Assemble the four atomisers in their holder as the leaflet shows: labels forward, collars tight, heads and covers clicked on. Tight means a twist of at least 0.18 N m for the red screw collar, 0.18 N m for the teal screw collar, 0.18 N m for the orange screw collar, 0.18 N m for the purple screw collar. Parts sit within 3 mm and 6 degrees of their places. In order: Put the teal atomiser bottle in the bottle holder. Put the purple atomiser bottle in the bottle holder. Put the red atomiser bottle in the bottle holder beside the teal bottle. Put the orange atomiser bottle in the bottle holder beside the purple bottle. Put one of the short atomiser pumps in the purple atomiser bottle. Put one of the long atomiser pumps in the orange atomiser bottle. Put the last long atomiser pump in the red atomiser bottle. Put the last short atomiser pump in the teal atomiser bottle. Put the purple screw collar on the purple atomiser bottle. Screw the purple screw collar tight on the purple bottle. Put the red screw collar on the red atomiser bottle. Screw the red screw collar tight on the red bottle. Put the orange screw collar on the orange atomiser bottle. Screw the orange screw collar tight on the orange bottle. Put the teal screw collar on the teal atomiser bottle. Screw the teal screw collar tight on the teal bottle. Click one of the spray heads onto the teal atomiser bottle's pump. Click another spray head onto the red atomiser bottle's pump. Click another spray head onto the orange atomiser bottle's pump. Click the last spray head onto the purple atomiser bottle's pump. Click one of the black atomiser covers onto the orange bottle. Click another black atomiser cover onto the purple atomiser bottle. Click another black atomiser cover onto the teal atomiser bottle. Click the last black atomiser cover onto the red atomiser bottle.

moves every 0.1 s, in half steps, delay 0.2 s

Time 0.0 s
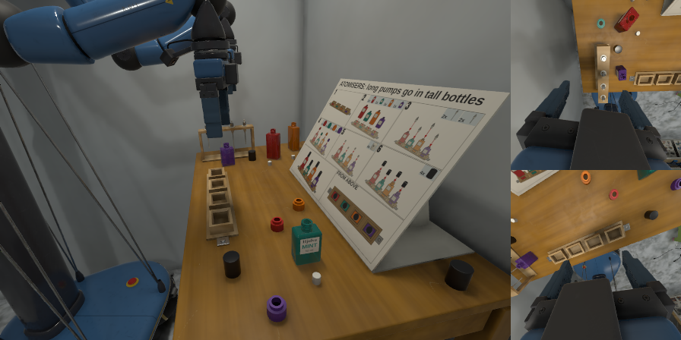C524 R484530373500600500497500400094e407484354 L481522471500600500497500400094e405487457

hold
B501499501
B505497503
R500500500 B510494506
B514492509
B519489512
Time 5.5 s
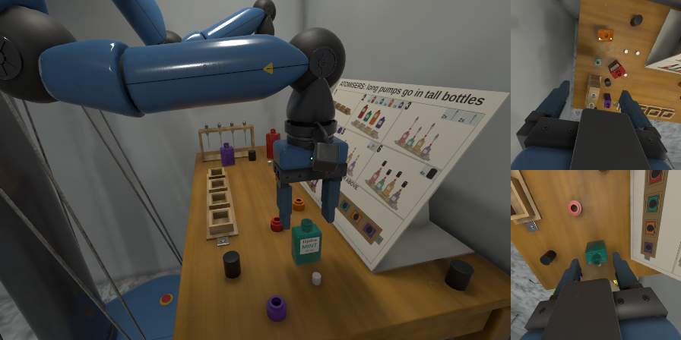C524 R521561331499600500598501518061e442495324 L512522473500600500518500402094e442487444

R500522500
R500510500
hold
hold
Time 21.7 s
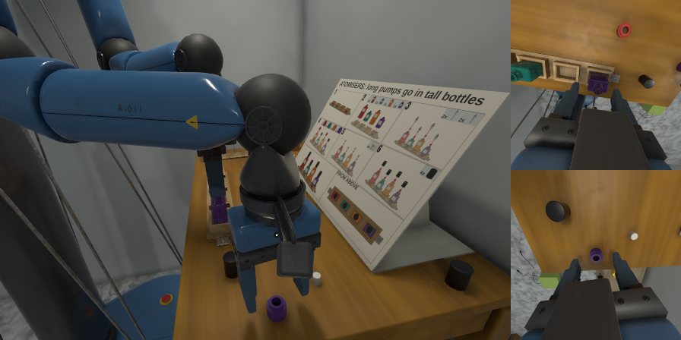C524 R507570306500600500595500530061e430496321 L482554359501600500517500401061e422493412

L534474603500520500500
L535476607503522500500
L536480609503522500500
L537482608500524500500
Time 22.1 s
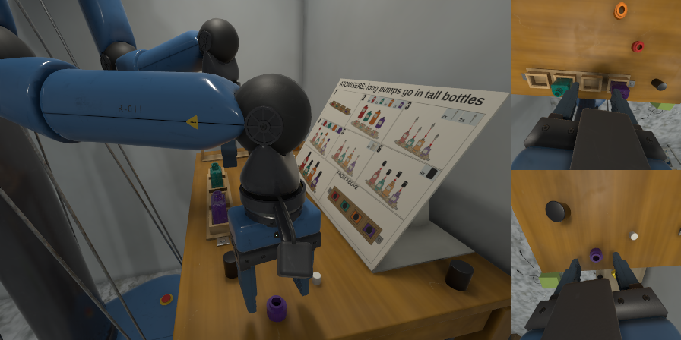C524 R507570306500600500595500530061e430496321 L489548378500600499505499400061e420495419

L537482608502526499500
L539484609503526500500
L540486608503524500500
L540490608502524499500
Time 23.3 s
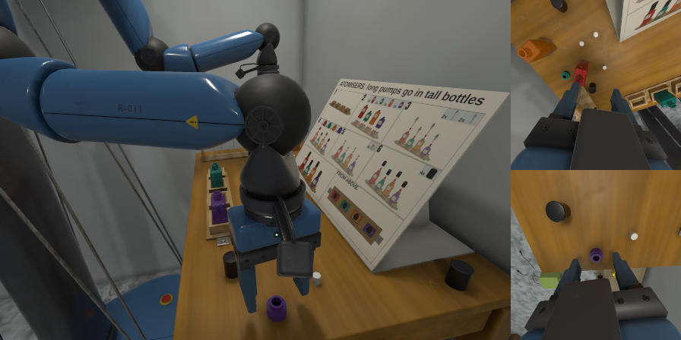C524 R507570306500600500595500530061e430496321 L513542448499600500455499411061e435491434

L503524508502502499500
hold
L500502500
hold
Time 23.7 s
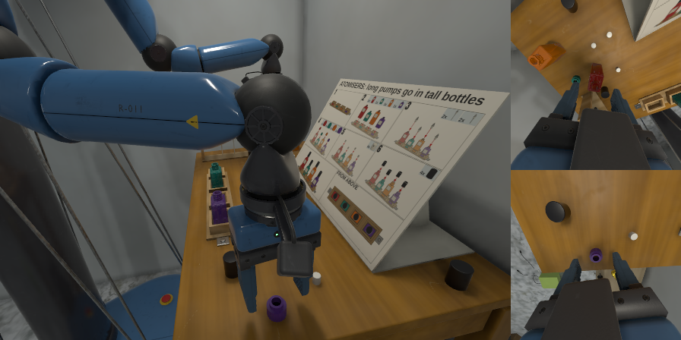C524 R507570306500600500595500530061e430496321 L516548455500600500451500413061e438490436

hold
hold
L498518501500500500486
L498536501
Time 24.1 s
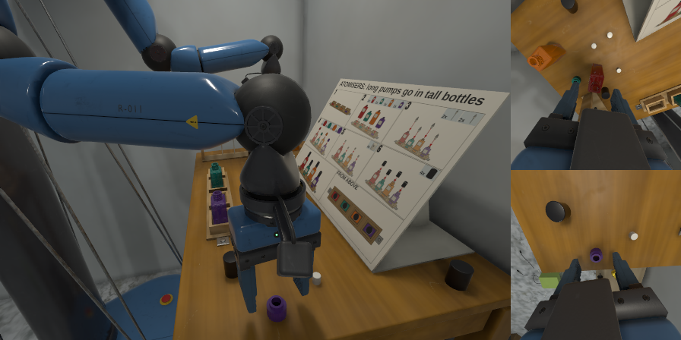C524 R507570306500600500595500530061e430496321 L516549455500600500451500413061e438490436

L500542500
L500540500
L500532500
L500522500
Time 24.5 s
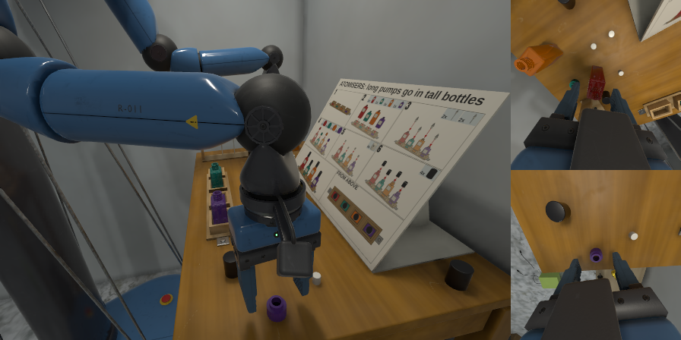C524 R507570306500600500595500530061e430496321 L516556455500600500451500413051e438490436

L500510500
hold
hold
L500500500500500500460
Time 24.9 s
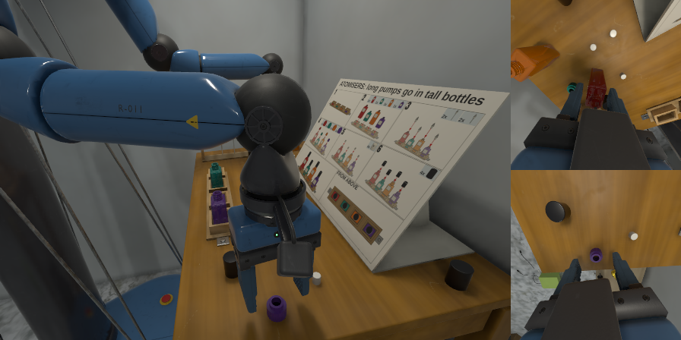C524 R507570306500600500595500530061e430496321 L516561455500600500451500413047e439489436

L500500500500500500460
L500500500500500500460
L500500500500500500460
hold
hold
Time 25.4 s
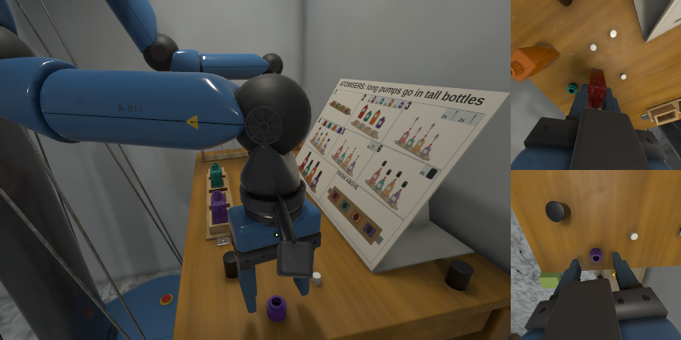C524 R507570306500600500595500530061e430496321 L516561455500600500451500413030e439489436

L500496500
L499480498500498500500
L495462496500490500500
L480454487500474500500
L463454475500456500500
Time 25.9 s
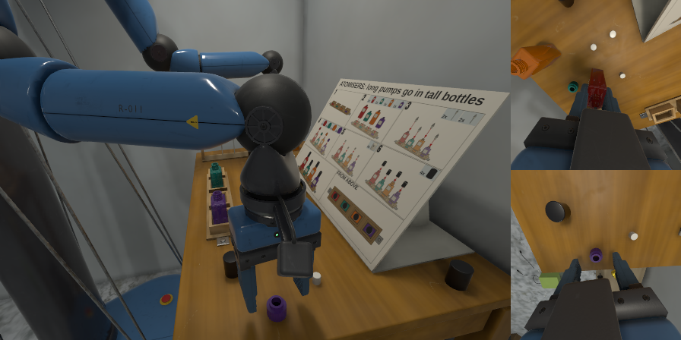C524 R507570306500600500595500530061e430496321 L516558455500600500452500412029e438490436

L452458464500440500500
L443464456498428501500
L442472454498420501500
L443478453498418501500
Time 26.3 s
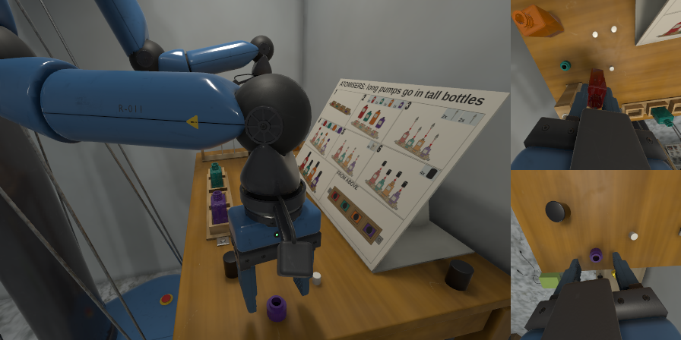C524 R507570306500600500595500530061e430496321 L507548449501600501488501401029e430493433

L447484450498418501500
L448486449498418501500
L448490449500418500500
L448492449500418500500
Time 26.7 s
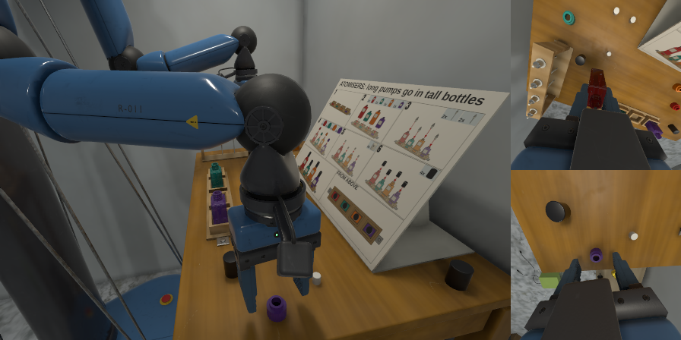C524 R507570306500600500595500530061e430496321 L495543438500600500549500413029e417496430

L447496447498416501500
L447502447498418501500
L446508446500422500500
L447514447500428500500
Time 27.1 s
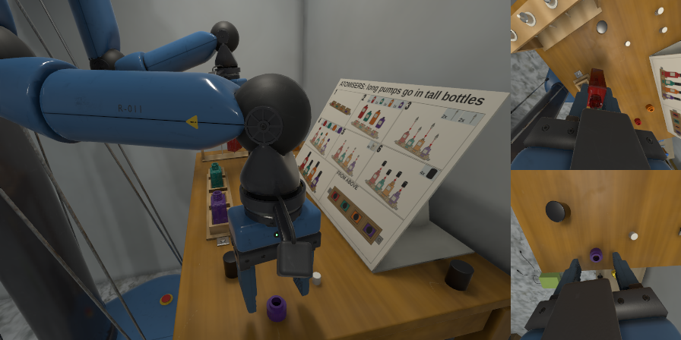C524 R507570306500600500595500530061e430496321 L483542427500600500591500459029e406497428

L454524460499440498500
L464532470497454500500
L479534483498470501500
L492532493500486500500
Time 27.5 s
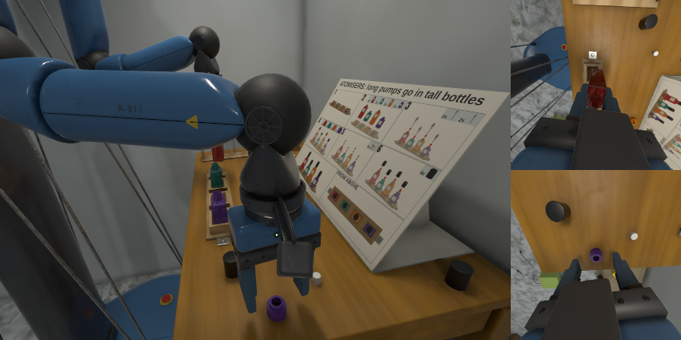C524 R507570306500600500595500530061e430496321 L472546416500600501600500508029e395496430

L500518497500494500500
hold
hold
hold
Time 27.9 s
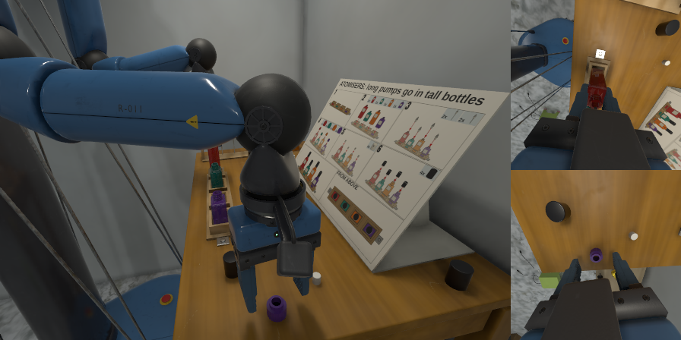C524 R507570306500600500595500530061e430496321 L470552415500600500598500518029e392496430

hold
hold
hold
L500514503
L500526503
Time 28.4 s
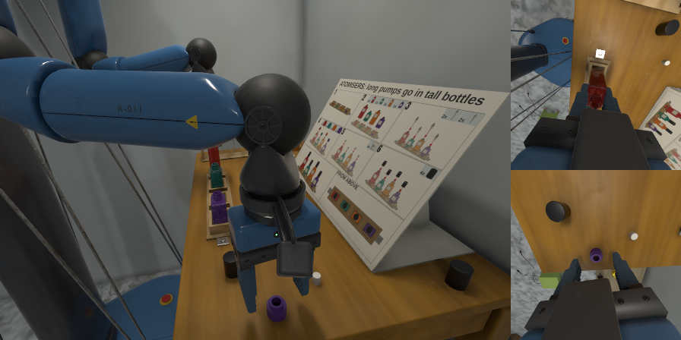C524 R507570306500600500595500530061e430496321 L470552415500600500598500518029e392496430

L498528501
L500524500499500498500
L500520500
L500512500
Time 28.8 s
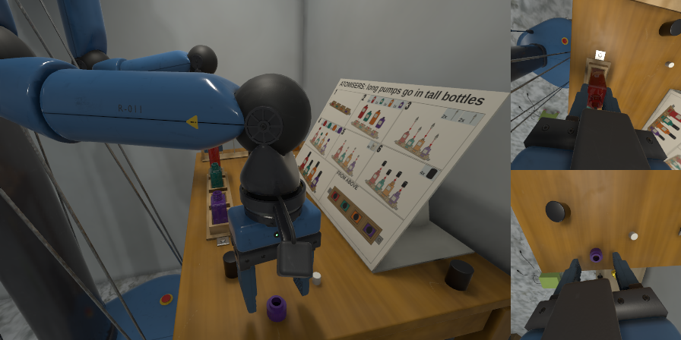C524 R507570306500600500595500530061e430496321 L470555415500600500598500518029e392496430

L500506500
hold
hold
L500500500500500500532
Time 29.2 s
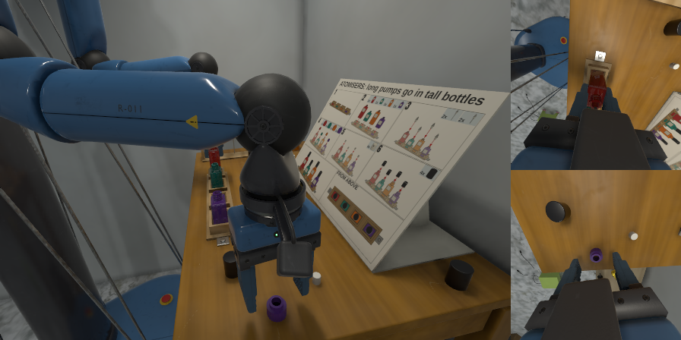C524 R507570306500600500595500530061e430496321 L470559415500600500598500518029e392496430

hold
hold
hold
hold
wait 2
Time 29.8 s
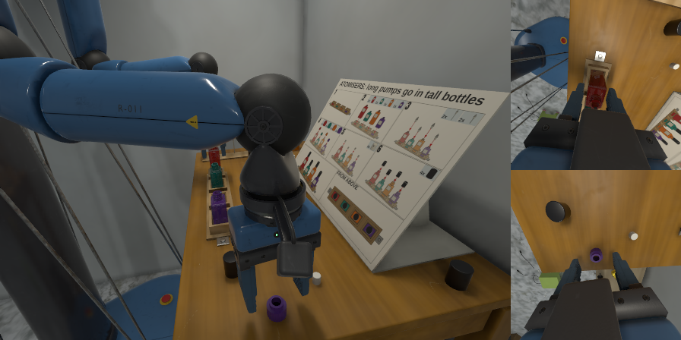C524 R507570306500600500595500530061e430496321 L471559415500600500598500518051e392496430

hold
L500488500
L500468500
L501452502500502500500
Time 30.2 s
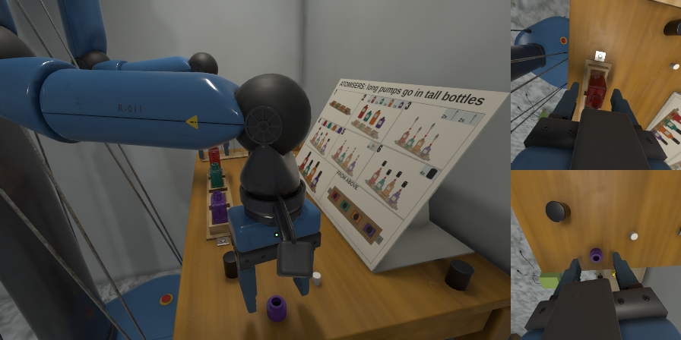C524 R507570306500600500595500530061e430496321 L470559415500600500598500518061e392496430

L505444506500504500500
L519448518501510502500
L537460535503520500500
L556470550503530500500
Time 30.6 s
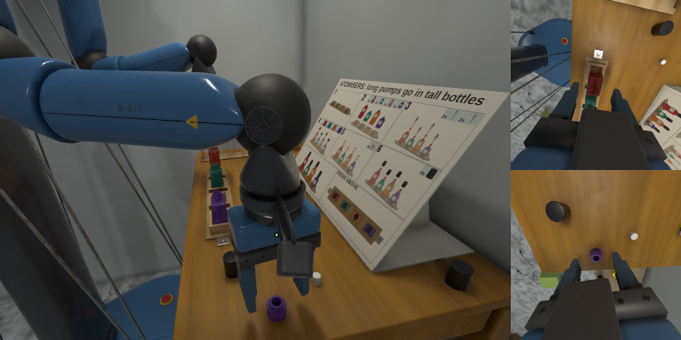C524 R507570306500600500595500530061e430496321 L471548416500600500599500516061e392496430

L572474564506538501500
L579476573507544500500
L580480575507550500500
L582484573506554498500
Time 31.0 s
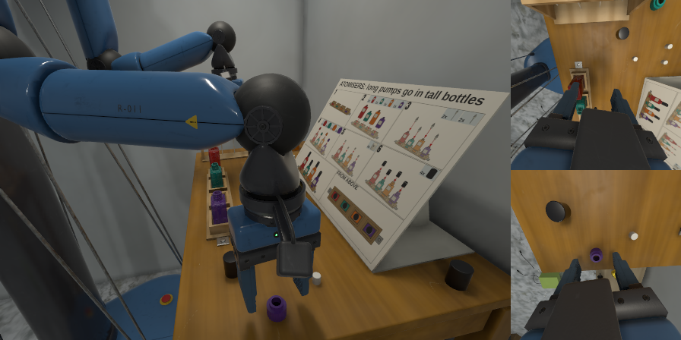C524 R507570306500600500595500530061e430496321 L485542428500600503600500491061e404497428

L583488575508556497500
L581492576508556497500
L580496575506556495500
L582500573506556495500
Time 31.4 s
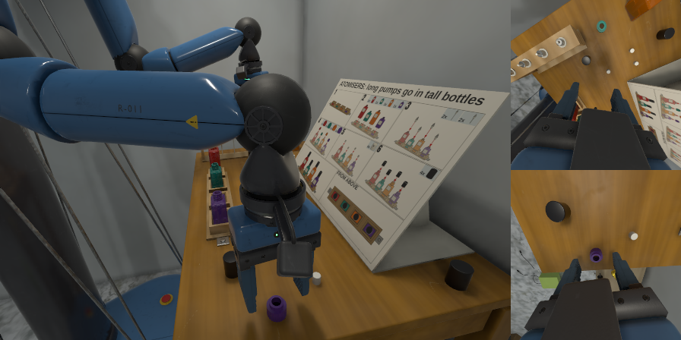C524 R507570306500600500595500530061e430496321 L503538445504600506587500451061e421495430

L583504575506554495500
L580508575504550495500
L578514571504544495500
L569520563504538495500
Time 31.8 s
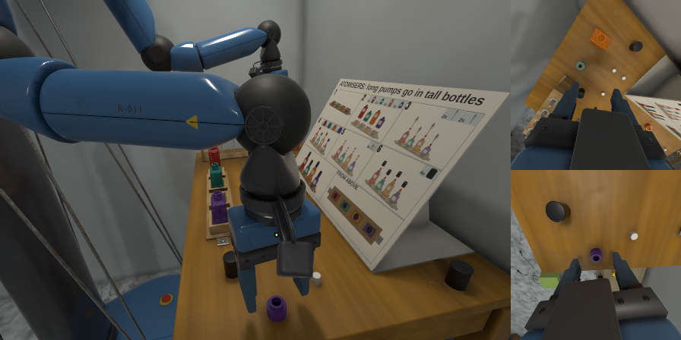C524 R507570306500600500595500530061e430496321 L521539462509599507560500420061e437490436

L553526550501530494500
L534532532502520496500
L517532515502510496500
L505524504500504497500
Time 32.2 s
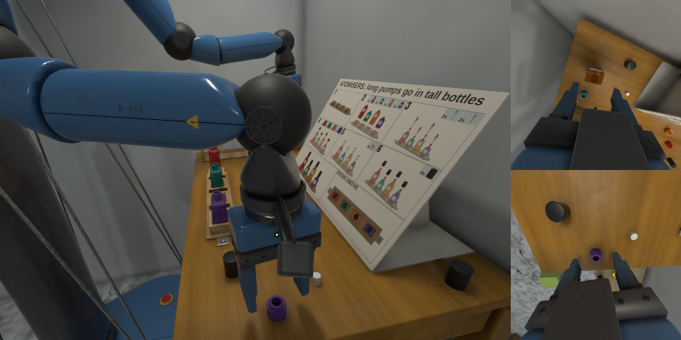C524 R507570306500600500595500530061e430496321 L535544475514599505537500407061e451482444

L502512499
hold
hold
L499500498
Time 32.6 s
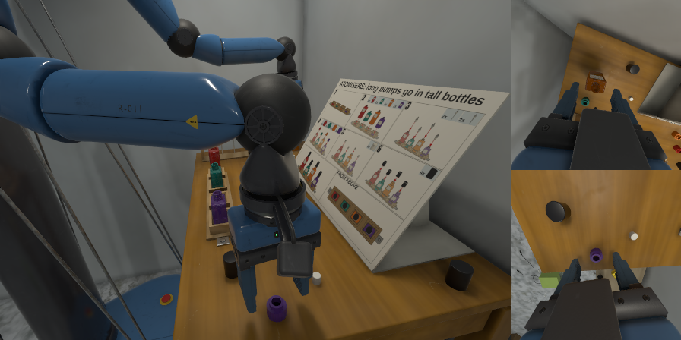C524 R507570306500600500595500530061e430496321 L536548476515599505534500406061e453480446

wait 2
L500518500
L500538500
L500544500
L500540500
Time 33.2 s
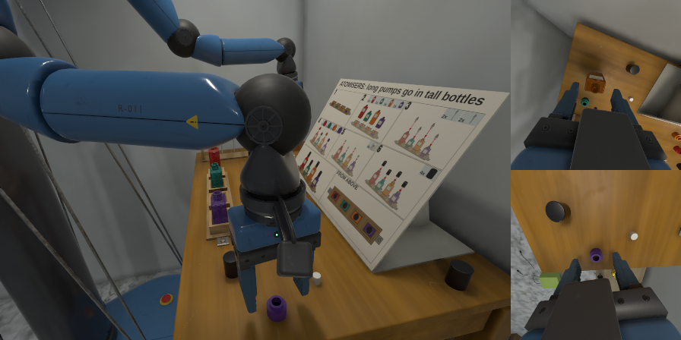C524 R507570306500600500595500530061e430496321 L536550476515599505534500406061e453480446

L500530500
L500520500
L500510500
hold
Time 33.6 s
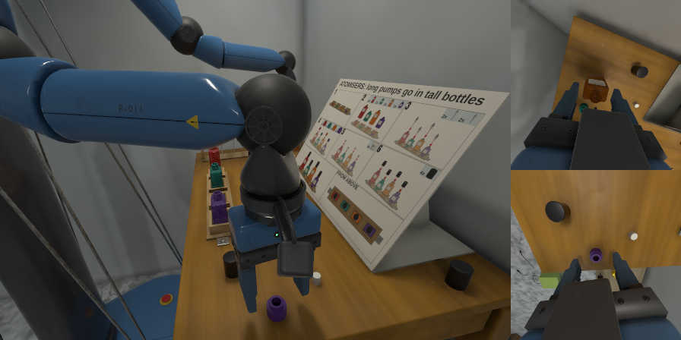C524 R507570306500600500595500530061e430496321 L536559476515599505534500406061e455479447

hold
L500500500500500500460
L497500500500500500460
L500500500500500500460
L500500500500500500460
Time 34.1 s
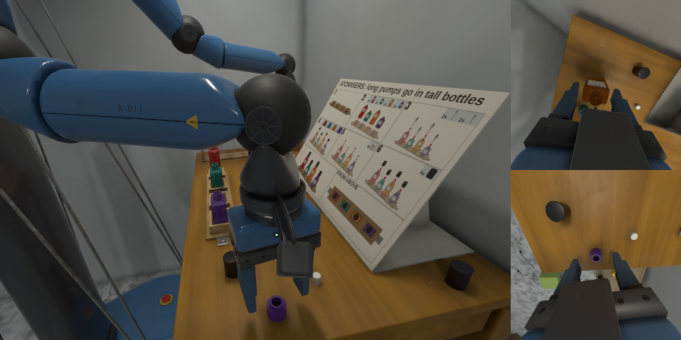C524 R507570306500600500595500530061e430496321 L536560476515599505534500406061e456478447

L500498500500500500460
L500498500500500500490
L500496500500502500490
L499478498500504500490
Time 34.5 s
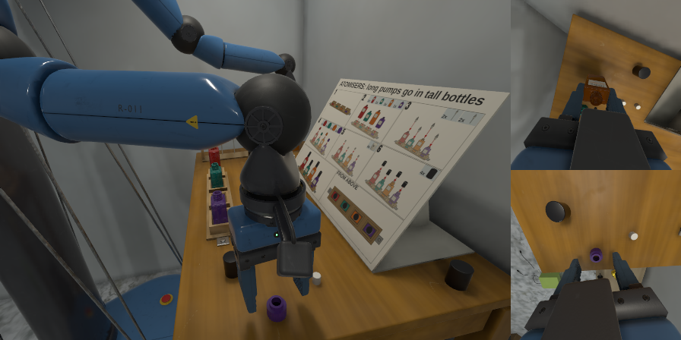C524 R507570306500600500595500530061e430496321 L536560476515599505534500406043e456478447

L497460492500508500500
L489454476500520500500
L480456455500534500500
L470464432500550500500
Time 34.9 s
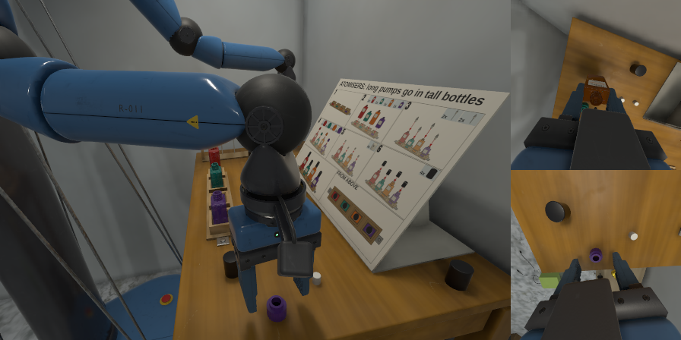C524 R507570306500600500595500530061e430496321 L536556475515599505531500405043e454480446

L465470416500562500500
L462476408500570500500
L461480406500576500500
L460482409498578501500
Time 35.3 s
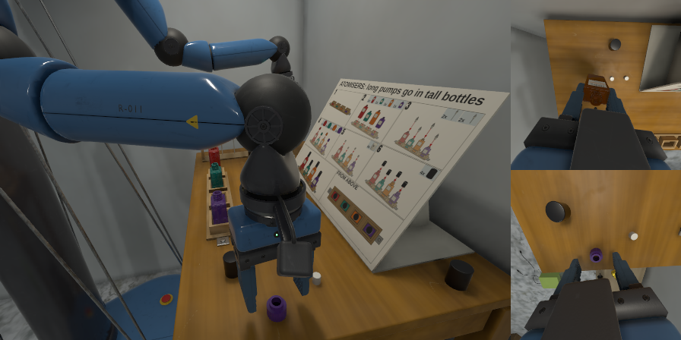C524 R507570306500600500595500530061e430496321 L530547461516599499496500400043e444487439

L460482412500580503500
L461484414500582500500
L463486415500580500500
L461486416498580501500
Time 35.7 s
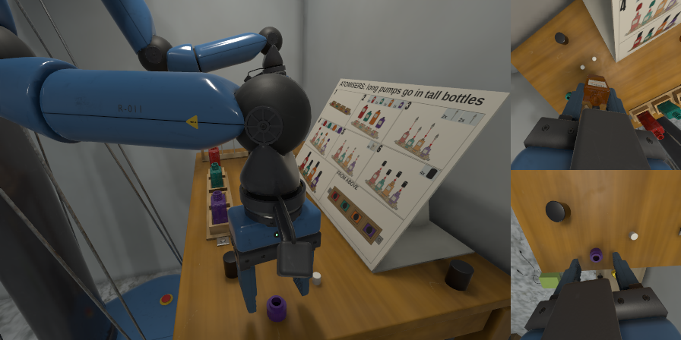C524 R507570306500600500595500530061e430496321 L522543441513599491441500420043e435491433

L458488419498582501500
L457490422500582500500
L456492423500582500500
L453492423498580501500
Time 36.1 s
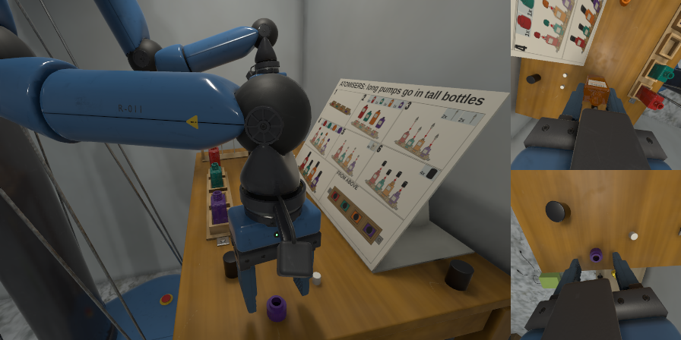C524 R507570306500600500595500530061e430496321 L513540423505599485405501470043e431493429

L450494422498580501500
L449498423500580500500
L445502426500578500500
L443506426498576501500
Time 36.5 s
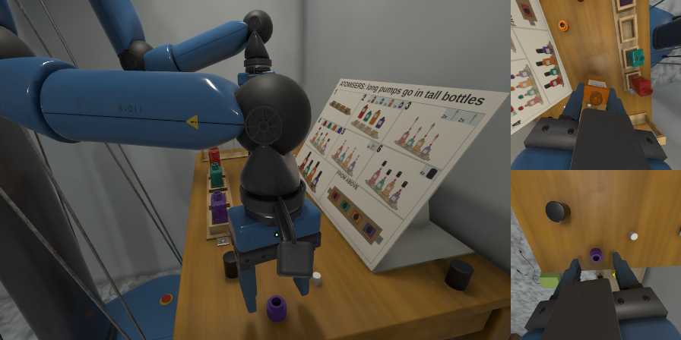C524 R507570306500600500595500530061e430496321 L504538408497599485403500524043e427494425

L440510425498576501500
L438516426500570500500
L440522432500564500500
L451532447498552501500
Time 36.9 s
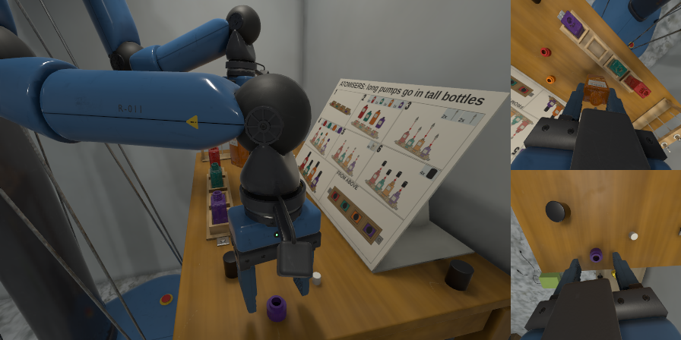C524 R507570306500600500595500530061e430496321 L490540389488599490440500580043e423495421

L465540461498538501500
L481540479498524501500
L492534493500512500500
L497518500500504500500
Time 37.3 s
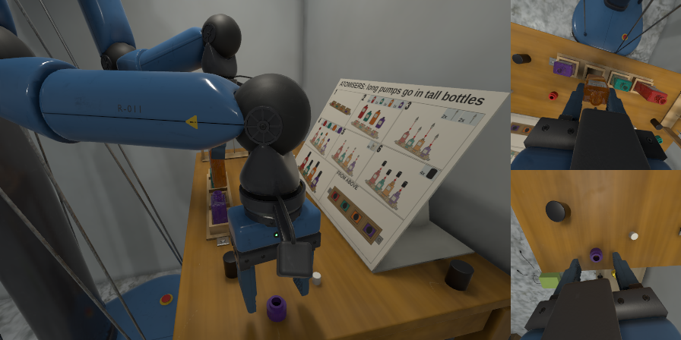C524 R507570306500600500595500530061e430496321 L479546377485599496476500597043e419495419

L500504500
hold
hold
L500500500
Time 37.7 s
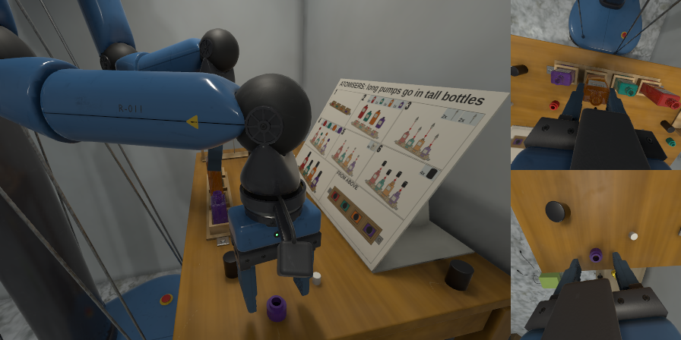C524 R507570306500600500595500530061e430496321 L478551376484599497482500598043e419495419

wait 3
L501512502
L503526500500502500500
L503528500
L500524500
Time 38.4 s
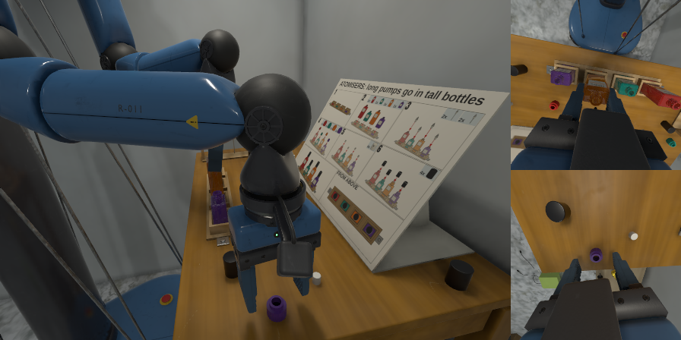C524 R507570306500600500595500530061e430496321 L478552376484599497482500598043e419495419

L498518501
L500512500
L500506500
L500502500
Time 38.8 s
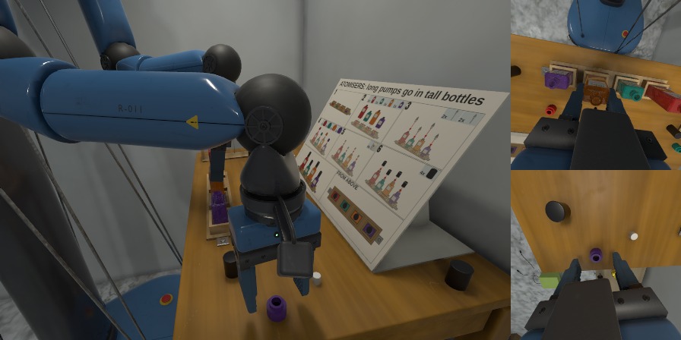C524 R507570306500600500595500530061e430496321 L478558376484599497483500598043e419495419

hold
hold
L500500500500500500518
hold
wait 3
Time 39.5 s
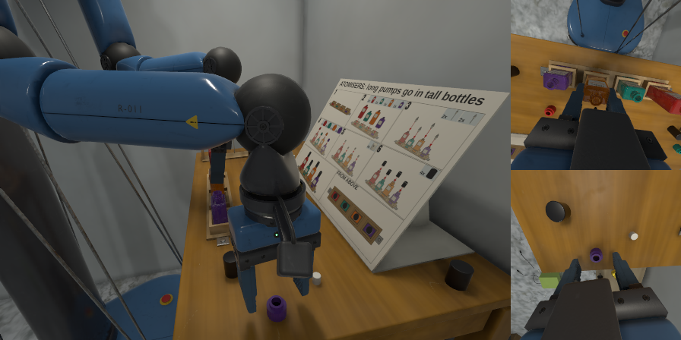C524 R507570306500600500595500530061e430496321 L478559376484599497483500598043e419495419

hold
L498488501
L500466500
L498448501500494500500
